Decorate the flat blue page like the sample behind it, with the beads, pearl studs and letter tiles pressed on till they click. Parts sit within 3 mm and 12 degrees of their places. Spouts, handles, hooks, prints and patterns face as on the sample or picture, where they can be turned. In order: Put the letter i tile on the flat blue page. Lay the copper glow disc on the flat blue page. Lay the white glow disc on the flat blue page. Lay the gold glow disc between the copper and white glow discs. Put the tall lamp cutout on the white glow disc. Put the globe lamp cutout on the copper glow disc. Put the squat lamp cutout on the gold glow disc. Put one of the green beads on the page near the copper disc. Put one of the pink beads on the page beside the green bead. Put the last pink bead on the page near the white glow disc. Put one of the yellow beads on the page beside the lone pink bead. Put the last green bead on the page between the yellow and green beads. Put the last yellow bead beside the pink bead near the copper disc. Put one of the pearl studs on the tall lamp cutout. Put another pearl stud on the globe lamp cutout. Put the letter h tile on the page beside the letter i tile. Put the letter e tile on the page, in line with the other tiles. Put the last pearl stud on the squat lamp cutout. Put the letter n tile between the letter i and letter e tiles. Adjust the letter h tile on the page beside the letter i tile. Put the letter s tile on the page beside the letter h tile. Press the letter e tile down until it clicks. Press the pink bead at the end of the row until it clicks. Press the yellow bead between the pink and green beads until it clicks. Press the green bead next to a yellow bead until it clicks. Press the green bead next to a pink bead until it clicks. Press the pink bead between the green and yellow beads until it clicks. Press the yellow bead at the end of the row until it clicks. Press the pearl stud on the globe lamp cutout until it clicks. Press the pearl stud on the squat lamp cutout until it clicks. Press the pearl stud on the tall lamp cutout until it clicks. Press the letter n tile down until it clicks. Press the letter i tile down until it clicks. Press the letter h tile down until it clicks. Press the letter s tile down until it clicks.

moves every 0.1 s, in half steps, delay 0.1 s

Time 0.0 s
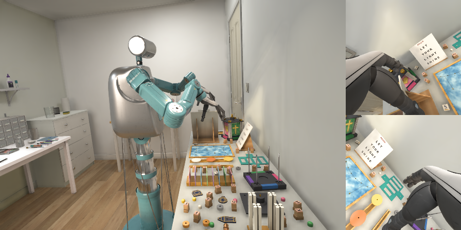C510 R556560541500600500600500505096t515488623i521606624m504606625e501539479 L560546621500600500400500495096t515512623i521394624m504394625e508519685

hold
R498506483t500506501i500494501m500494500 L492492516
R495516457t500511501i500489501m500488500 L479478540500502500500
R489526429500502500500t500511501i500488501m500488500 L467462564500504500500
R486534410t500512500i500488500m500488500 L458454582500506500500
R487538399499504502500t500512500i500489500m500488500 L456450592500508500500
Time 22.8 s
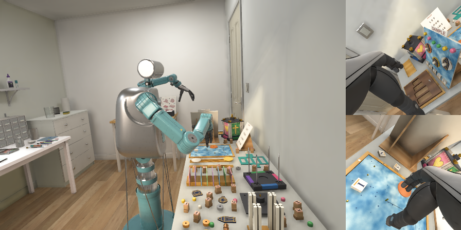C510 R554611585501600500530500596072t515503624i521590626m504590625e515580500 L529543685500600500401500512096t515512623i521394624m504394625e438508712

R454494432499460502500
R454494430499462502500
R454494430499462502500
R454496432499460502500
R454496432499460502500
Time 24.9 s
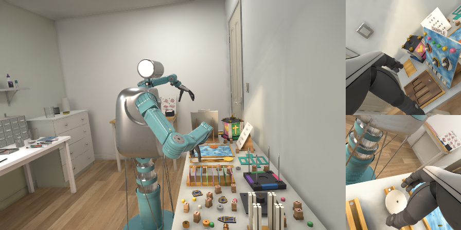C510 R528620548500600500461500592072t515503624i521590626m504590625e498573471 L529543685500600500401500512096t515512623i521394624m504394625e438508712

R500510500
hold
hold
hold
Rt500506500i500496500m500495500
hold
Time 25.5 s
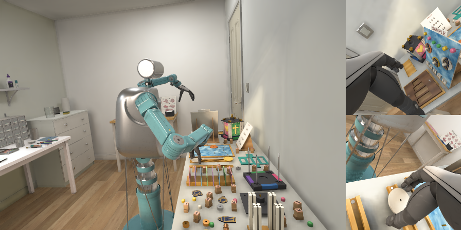C510 R528623548500600500461500592072t515503624i521590626m504590625e498573471 L529543685500600500401500512096t515512623i521394624m504394625e438508712

Ri500496500m500495500
Rt500505500i500496500m500495500
Rt500505500i500496500m500495500
Ri500496500m500495500
Rt500504500i500495500m500495500
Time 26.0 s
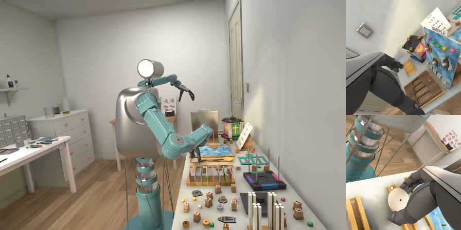C510 R528623548500600500461500592056t515511624i521583626m504582625e498573471 L529543685500600500401500512096t515512623i521394624m504394625e438508712

Rt500504500i500495500m500495500
Rt500504500i500495500m500495500
Rt500501500i500499500m501500500
Rt500506500i500498500m500500499
Rt500507499i500497499
Rt501508499i500496499m500498499
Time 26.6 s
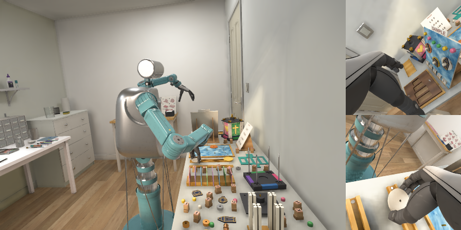C510 R528623548500600500461500592051t515512624i521580626m504578625e498573471 L529543685500600500401500512096t515512623i521394624m504394625e438508712

Rm500497500
R500498500i500495500
R500494500t500506500
R500488500
R500482500
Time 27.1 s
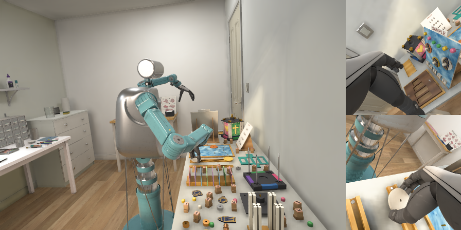C510 R528622548500600500461500592050t515514624i522580625m504578625e498573471 L529543685500600500401500512096t515512623i521394624m504394625e438508712

R500474500
R500468500
R500472500
R500486500
hold
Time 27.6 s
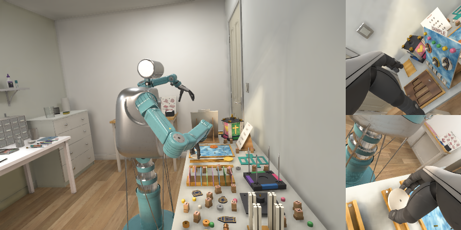C510 R528615548500600500461500592050t515513624i522579626m504578625e499571470 L529543685500600500401500512096t515512623i521394624m504394625e438508712

R500500500
hold
R505492505500502500500
R515480512500508500500
R527478517500518500500
R535486524502530501500
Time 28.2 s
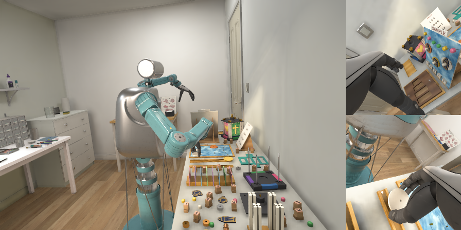C510 R531612550500600500465500594050t515513624i522579626m504578625e501571471 L529543685500600500401500512096t515512623i521394624m504394625e438508712

R539496527502536501500
R539502527500538500500
R537502526500538500500
R537504526500536500500
R537506526500536500500
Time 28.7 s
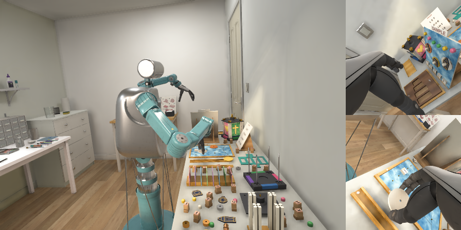C510 R541612556500600500497500600050t515513624i522579626m504578625e503573475 L529543685500600500401500512096t515512623i521394624m504394625e438508712

R537506526501538498500
R537506526501538498500
R537506526500538500500
R539506525500536500500
R539506525501536498500
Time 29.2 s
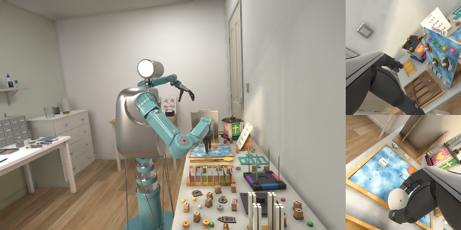C510 R551613563499600500531500595050t515513624i522579626m504578625e505577481 L529543685500600500401500512096t515512623i521394624m504394625e438508712

R537508526501538498500
R535510526500538500500
R533512525500532500500
R531514523501524498500
R523516514501514498500
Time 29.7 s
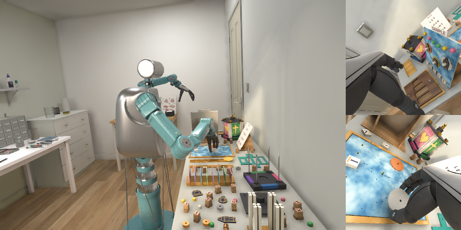C510 R560616570500600501559500581050t515513624i522579626m504578625e507582490 L529543685500600500401500512096t515512623i521394624m504394625e438508712

R511514507
R501510502
hold
hold
hold
R500504500
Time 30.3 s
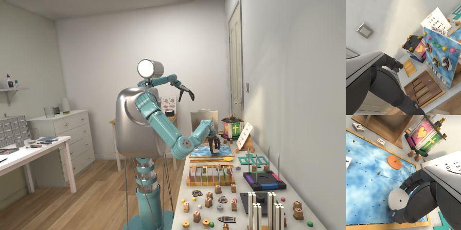C510 R562619571500600501562499578050t515513624i522579626m504578625e507584493 L529543685500600500401500512096t515512623i521394624m504394625e438508712

R500508500
R500510500
R500506500
R500504500
R500504500
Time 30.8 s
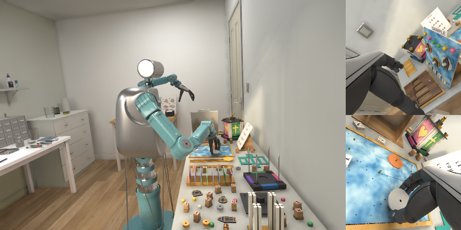C510 R562620571500600501562499578050t515513624i522579626m504578625e507584493 L529543685500600500401500512096t515512623i521394624m504394625e438508712

hold
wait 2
R500502500
hold
R500504500
R500504500
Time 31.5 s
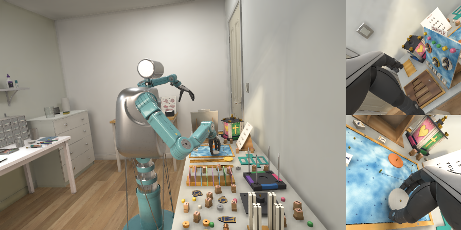C510 R562621571501600501562499578050t515513624i522579626m504578625e507584493 L529543685500600500401500512096t515512623i521394624m504394625e438508712

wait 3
Rt500504500i499498500m500499500
R500502500t499500500i500499500m500499500
R500500500t500499500i500501500m500501500
R500498500t500498500i500502500m500502500
R500492500t500498500i500503500m500503500
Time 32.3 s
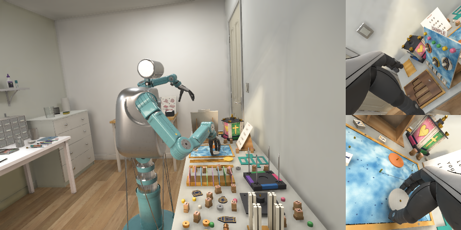C510 R562622571500600501562499578052t515512625i521580626m504578625e507584493 L529543685500600500401500512096t515512623i521394624m504394625e438508712

R501484498500502500500t500497500i500503500m500503500e510490494
R503472495500508500500t500492500i500508500m500509500e512488495
R507464489500514500500i500508500m500510500e509492496
R508470484500524500500m500508500
R511480480500534500500
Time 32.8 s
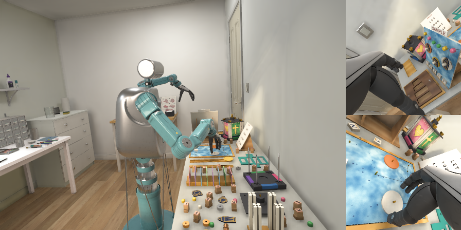C510 R563616570500600501567499575066t515506625i521588626m504587625e508583492 L529543685500600500401500512096t515512623i521394624m504394625e438508712

R511488480499538502500 L500500500
R511490480500538500500
R512490478498538499500
R512492476498540499500
R512492476500540500500
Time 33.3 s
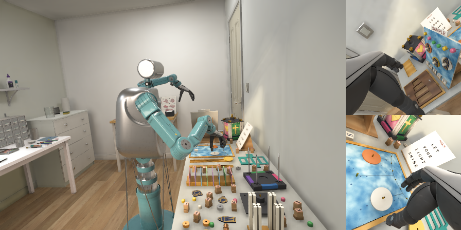C510 R566612564500600500587500549072t515503625i521590626m504590625e507585494 L529543685500600500401500512096t515512623i521394624m504394625e438508712

R512494478500538500500
R512494478500538500500
R512494476500538500500
R514494477498538499500
R514496477498538499500
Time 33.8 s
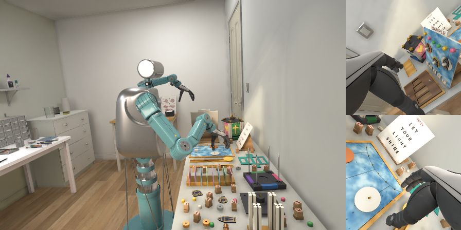C510 R569610558500600501599500515072t515503625i521590626m504590625e506587497 L529543685500600500401500512096t515512623i521394624m504394625e438508712

R512496476500540500500
R512496476500540500500
R512496476500538500500
R514496479498538499500
R514496479498538499500
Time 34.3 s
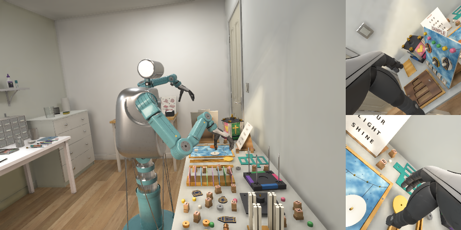C510 R573609552500600501598500479072t515503625i521590626m504590625e507588503 L529543685500600500401500512096t515512623i521394624m504394625e438508712

R512496476500538500500e511496520
R512498476500538500500e512494518
R513500474500538500500
R512506478500528500500
R511512482500518500500
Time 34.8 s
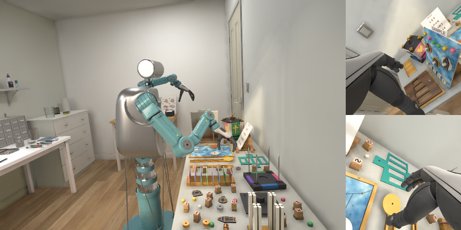C510 R576609545500600500584500446072t515503625i521590626m504590625e509588508 L529543685500600500401500512096t515512623i521394624m504394625e438508712

R507510487
hold
R501500498498500499500
hold
hold
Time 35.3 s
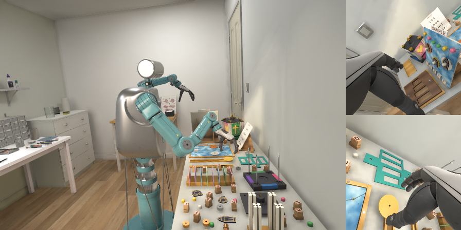C510 R578610543500600500580500440072t515503625i521590626m504590625e509588509 L529543685500600500401500512096t515512623i521394624m504394625e438508712

R499518502
R498534501
R498544501501500502500
R500542500
R500534500
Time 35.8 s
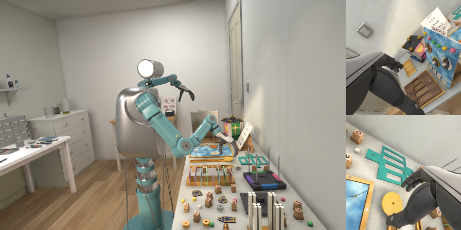C510 R577616543500600500580500440072t515503625i521590626m504590625e507589509 L529543685500600500401500512096t515512623i521394624m504394625e438508712

R500524500
R500516500
R500510500
hold
hold
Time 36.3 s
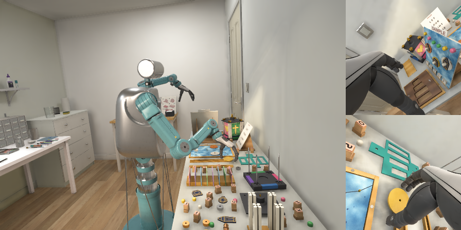C510 R577622543499600500580501440072t515503625i521590626m504590625e505591509 L529543685500600500401500512096t515512623i521394624m504394625e438508712

hold
Rt500504500i500496500m500495500
hold
Rt500504500m500495500
Rt500504500i500496500m500495500
Rt500504500i500496500m500495500
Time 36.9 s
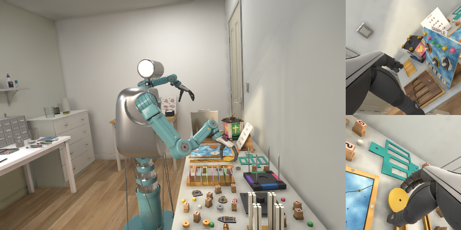C510 R577622543499600500580501440064t515507625i521586626m504585625e505591509 L529543685500600500401500512096t515512623i521394624m504394625e438508712

Rt500504500i500496500m500495500
Rt500504500i500496500m500495500
Rt500504500i500495500m500495500
Rt500504500i500495500m500495500
Rt500499500i500495500m500500499
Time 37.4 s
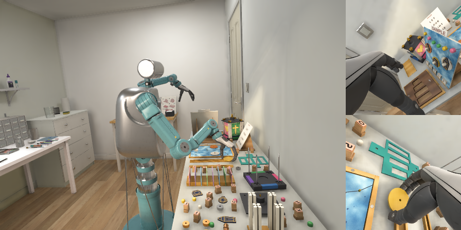C510 R577622543499600500580501440053t515512625i521580626m504579626e505591509 L529543685500600500401500512096t515512623i521394624m504394625e438508712

Rt500501500i500499500m500499500
Rt500505499i500498499m500498499
Rt500509499i500497499
Rm500497499
Ri499496500m500496500
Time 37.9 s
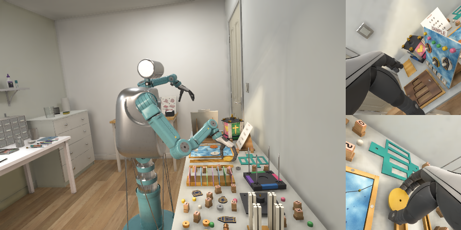C510 R577622543499600500580501440051t515512624i522578625m504578625e505591509 L529543685500600500401500512096t515512623i521394624m504394625e438508712

hold
hold
R500496500
R500488500
R500480500
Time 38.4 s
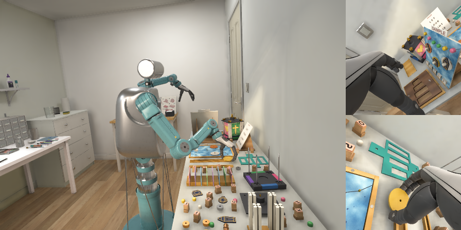C510 R577622543499600500580501440050t515512624i521578625m504578626e505591509 L529543685500600500401500512096t515512623i521394624m504394625e438508712

R500474500
R500468500
R500472500
R500484500
hold
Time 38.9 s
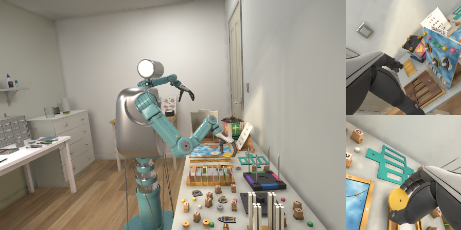C510 R577615543499600500580501440050t515512624i521578625m504578626e507589509 L529543685500600500401500512096t515512623i521394624m504394625e438508712

hold
hold
R488498522500496500500e503500505
R475496547500490500500e500502515
R463496571500482500500e496506524
R456498584500474500500
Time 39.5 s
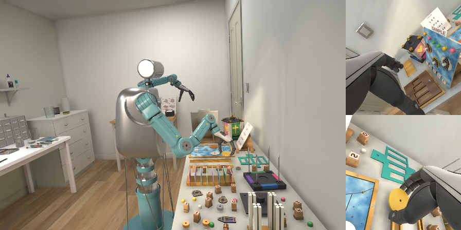C510 R575614547499600500582501442050t515512624i521578625m504578626e508590511 L529543685500600500401500512096t515512623i521394624m504394625e438508712

R452502589500470500500
R450504590500468500500
R449504592500468500500
R452502591500468500500
R455504585502470501500e497502534
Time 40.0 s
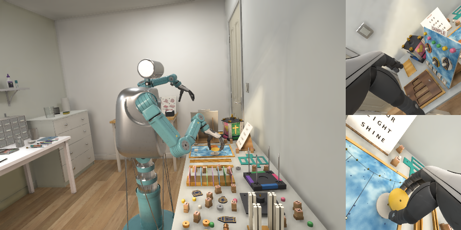C510 R563615571500600500594500466050t515512624i521578625m504578626e505592520 L529543685500600500401500512096t515512623i521394624m504394625e438508712

R460508574502474501500e498500531
R468510558502482501500e497502526
R479512540500490500500
R491514520
R497512505
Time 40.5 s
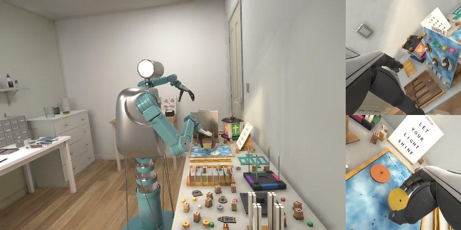C510 R553617589500600500599500485050t515512624i521578625m504578626e504593527 L529544685500600500401500512096t515512623i521394624m504394625e438508712

hold
hold
hold
R502506501
R502510501
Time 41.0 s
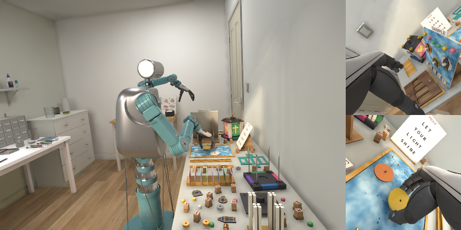C510 R553618589500600500599500485050t515512624i521578625m504578626e504593528 L529543685500600500401500512096t515512623i521394624m504394625e438508712

R500510500
R500506500
R500504500
R500504500
hold
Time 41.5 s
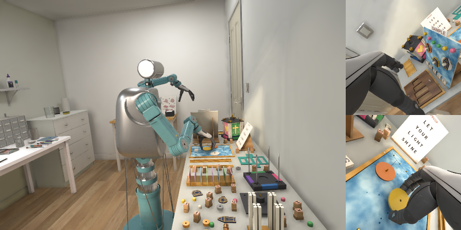C510 R553620589500600500599500485050t515512624i521578625m504578626e503593528 L529543685500600500401500512096t515512623i521394624m504394625e438508712

hold
R500500500
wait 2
R500502500
R500504500
R500504500
R500504500
hold
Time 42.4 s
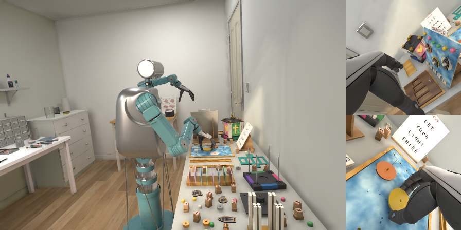C510 R553621589500600500599500485050t515512624i521578625m504578626e503594527 L529543685500600500401500512096t515512623i521394624m504394625e438508712

hold
hold
Rt500503500i500498500m500498499
R500502500t500501500i500499500m500499500
R500500500t500499500i500501500m500501500
R500498500t500499500i500502500m500502500
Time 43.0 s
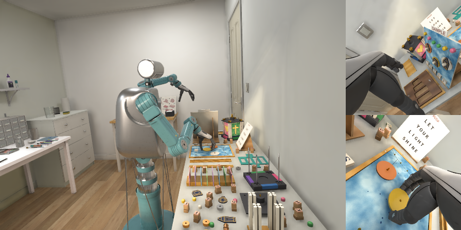C510 R553622589500600500599500485051t515512624i521578625m504578625e503594527 L529543685500600500401500512096t515512623i521394624m504394625e438508712

R500492500t500498500i500503500m500503500
R500482500t500497500i500503500m500503500
R500468500t500492500i500509500m500510500
R500458500i500509500m500510500
R500470500t500495500
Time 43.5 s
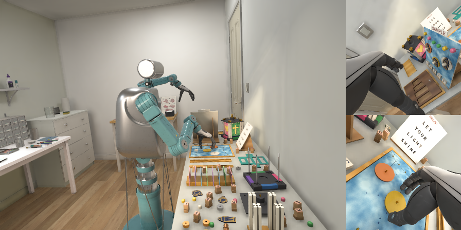C510 R553618589500600500599500485060t515508624i521583626m503583626e504593528 L529543685500600500401500512096t515512623i521394624m504394625e438508712

hold
Rm501501500
hold
Ri500501500
Rt500499500i499503500m500495499
Rt500494500i497508500m500477491
Rt501489500i496512499m501458469
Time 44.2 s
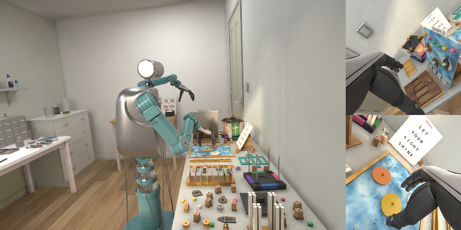C510 R553614589500600500599500485072t515503624i521591626m504590625e505592529 L529543685500600500401500512096t515512623i521394624m504394625e438508712

Rt500487499i495512498m502460455
Ri497508498
Rt500495499m501493480
Rm500498493
Rm500500495
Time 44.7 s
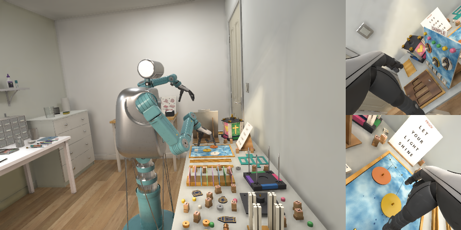C510 R553614589500600500599500485071t515488623i516605624m506544580e505592529 L529543685500600500401500512096t515512623i521394624m504394625e438508712

Rt500502501i499496501m500500496
R499486487500502500500t500508502i499487502
R500468469499506502500t500513501i500482497
R500466438498514501500t500513501i500485495
R496474412496520501500t500510500i500489488e464522480
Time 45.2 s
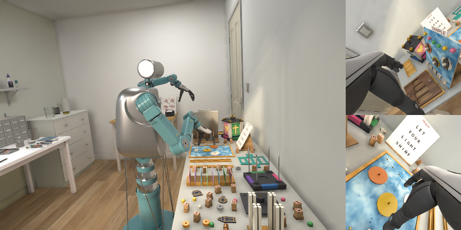C510 R553611586499600500599501483060t515493624i515593625m506543574e505592528 L529543685500600500401500512096t515512623i521394624m504394625e438508712

R494484395494524500500i501489485e418542504
R493492391493526502500i501490488e409540516
R494498387491526504500t501504494i501497494e425528510
R496498387491526502500t501510487i500498499e444520500
R496498387491526502500t501512483e458514493
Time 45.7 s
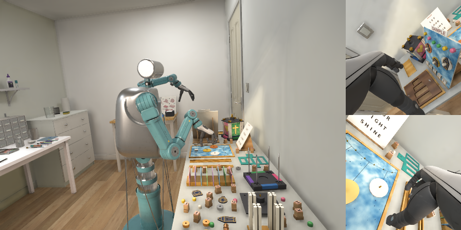C510 R551607560497600496593501463040t515505624i516576608m506543574e489600527 L529543686500600500401500512096t515512623i521394624m504394625e438508712

R494498387493526502500t500510486i500498500e468510490
R494498387493526504500t499501499i500497499e477506486
R496498387493526504500t499495504i500499500e486504484
R498496390493526504500t500501498e490502481
R496496389493526502500t500500499i500499500e496502476
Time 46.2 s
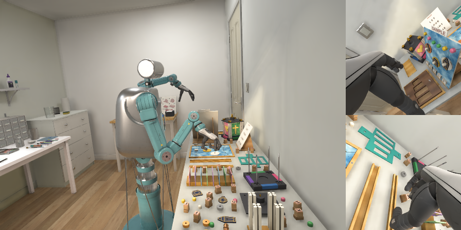C510 R550606530493599492582501442028t516515611i516574607m506543574e481602524 L529543685500600500401500512096t515512623i521394624m504394625e438508712

R496496389493526502500t500504498i501497499m500500497e501500471
R496498387493526504500t500500498i500501500m500501500e506498469
R498498388495526505500t501502497m500500501
R496498389495524505500
R496496389495524505500t500498501i500500499
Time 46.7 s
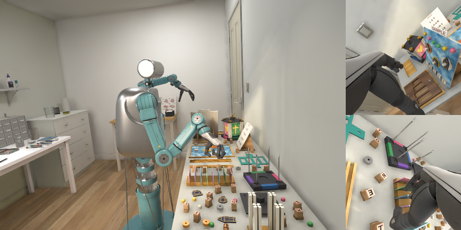C510 R548605500487599490566501425027t516517608i517574608m506544574e482602516 L529543685500600500401500512096t515512623i521394624m504394625e438508712

R496496389495526505500t500502500i499500500
R496496389495526505500i499500500
R496496387495526505500i500500501
R498496388497524505500t500501499e530484473
R498496388497524505500e540484490
